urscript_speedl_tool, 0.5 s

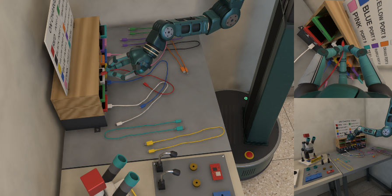R -187 863 822, -94 34 -8, -24 -47 85, 1, tips 0 -9 153, 8 5 153, -8 5 153. Base. Camera 1058, -5 78 62, 100 6 0

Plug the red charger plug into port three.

speedl(in_tool([-0.057, -0.028, -0.015, 0.03, 0.01, 0.00]), a=5)
rq_move(255)
set_thumb([0.000, 0.000, 0.000])
set_index([0.000, 0.000, 0.000])
set_middle([0.000, 0.000, 0.000])
set_base([0.000, 0.000, 0.000])
